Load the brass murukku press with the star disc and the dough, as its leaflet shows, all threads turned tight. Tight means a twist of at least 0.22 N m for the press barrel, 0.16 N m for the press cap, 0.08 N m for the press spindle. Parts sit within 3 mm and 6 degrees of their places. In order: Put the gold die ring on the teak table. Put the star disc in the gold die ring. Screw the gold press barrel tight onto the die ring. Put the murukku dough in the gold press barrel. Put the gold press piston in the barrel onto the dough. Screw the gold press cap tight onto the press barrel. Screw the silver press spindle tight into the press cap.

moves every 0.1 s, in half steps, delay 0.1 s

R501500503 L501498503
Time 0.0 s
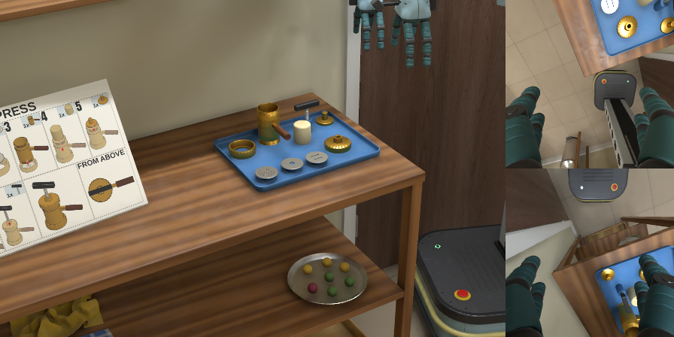C531 R569685720500600500508500400112t519434631i519566631m481566631r481434631e618655773 L579662637500600500492500600112t519566631i519434631m481434631r481566631e639617590

B500502498
B498506493
R502498501 B497512485
B495518477
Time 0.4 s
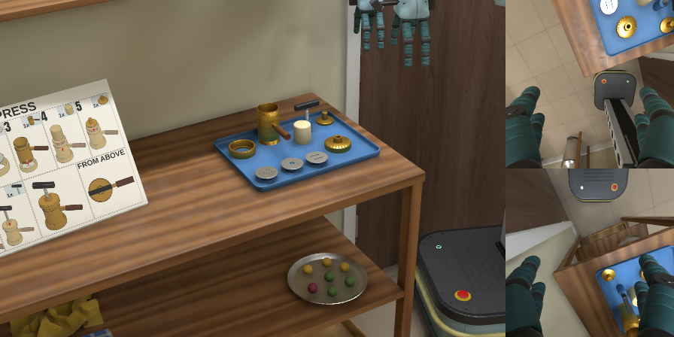C531 R569685720500600500506500400112t519434631i519566631m481566631r481434631e619655772 L578662637501600500493500600112t519566631i519434631m481434631r481566631e638617589

L506500496 B494524470
B493530463
B492536456
B490541450
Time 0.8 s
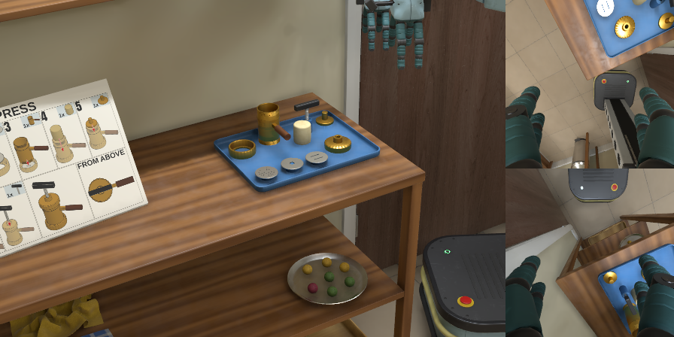C531 R574684719500600500497500400112t519434631i519566631m481566631r481434631e627655767 L575662635500600500503500600112t519566631i519434631m481434631r481566631e631617583

B489545444
B489549439
B489553434
B488557430
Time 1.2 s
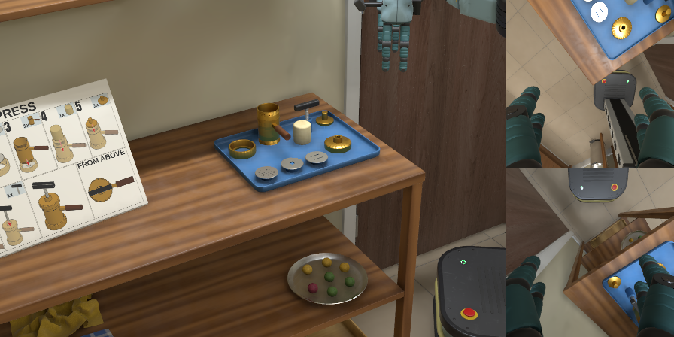C531 R583684715500600500479500402112t519434631i519566631m481566631r481434631e642655754 L569662633500600500521500598112t519566631i519434631m481434631r481566631e615617572

B488560427
B488562424
B487563422
B487564421
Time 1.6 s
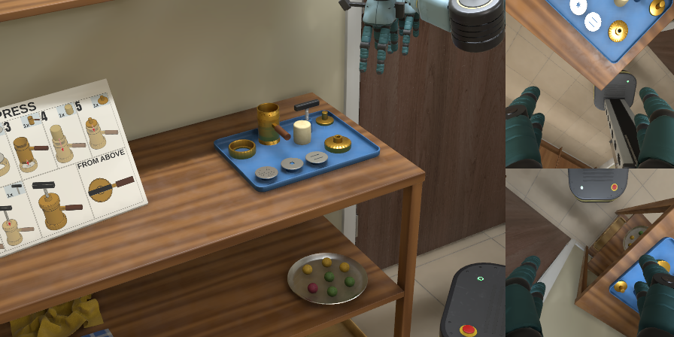C531 R592684709500600500458500409112t519434631i519566631m481566631r481434631e658655734 L560662632500600500542500591112t519566631i519434631m481434631r481566631e592617563

B487564421
B487564421
B487563422
B487562424
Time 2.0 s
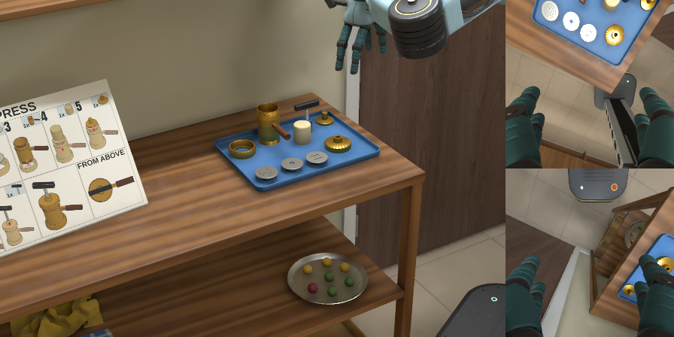C531 R600684700500600500437500422112t519434631i519566631m481566631r481434631e671655709 L551662633500600500562500578112t519566631i519434631m481434631r481566631e565617558

B487560426
B488558429
B489554433
B489550438
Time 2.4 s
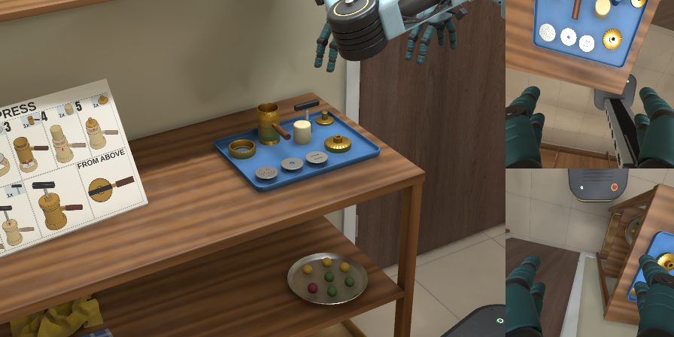C531 R605684691500600500422500438112t519434631i519566631m481566631r481434631e676655683 L542662635500600500578500562112t519566631i519434631m481434631r481566631e539617560

B490546443
B491542449
B491536455
B492531462
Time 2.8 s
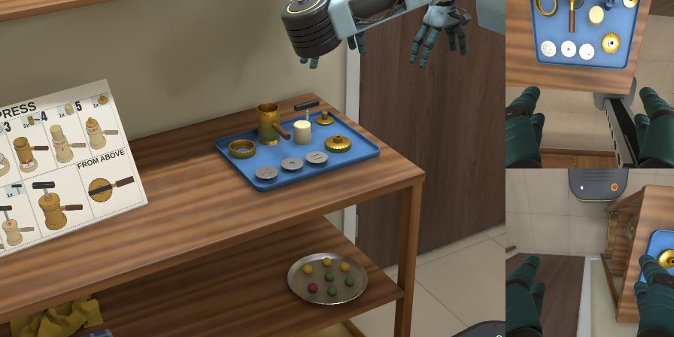C531 R608684683500600500412500452112t519434631i519566631m481566631r481434631e676655662 L536662639500600500587500549112t519566631i519434631m481434631r481566631e520617566

L506498500 B494525469
B495520475
B496514483
B498507491
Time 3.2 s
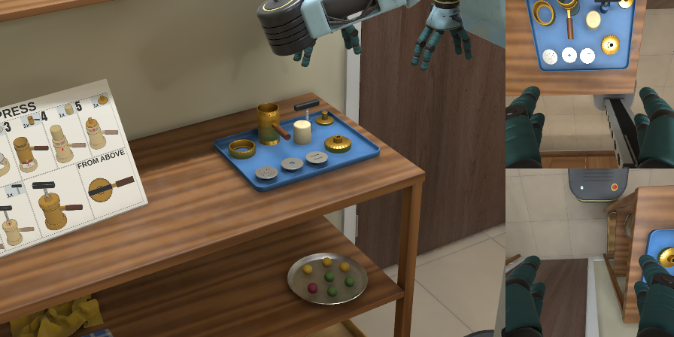C531 R608684679500600500408500460112t519434631i519566631m481566631r481434631e675655651 L534662641500600500591500541112t519566631i519434631m481434631r481566631e510618570

hold
hold
hold
hold
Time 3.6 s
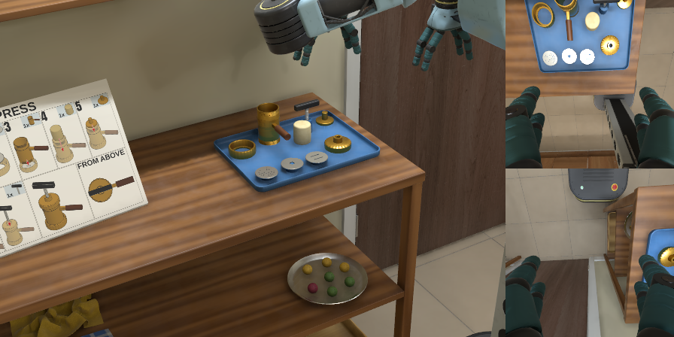C531 R609685678500600500408500461112t519434631i519566631m481566631r481434631e675655649 L534662642500600500592500540112t519566631i519434631m481434631r481566631e508618571

hold
hold
hold
hold
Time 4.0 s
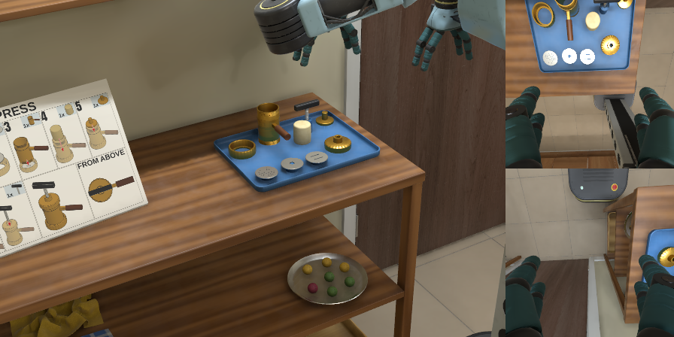C531 R609684678500600500408500461112t519434631i519566631m481566631r481434631e675655649 L534662642500600500592500540112t519566631i519434631m481434631r481566631e508617570

hold
R503504500 L504502498
R501512498e499512502 L503512497e502514501
R503524497e499524502 L501524498e500526503
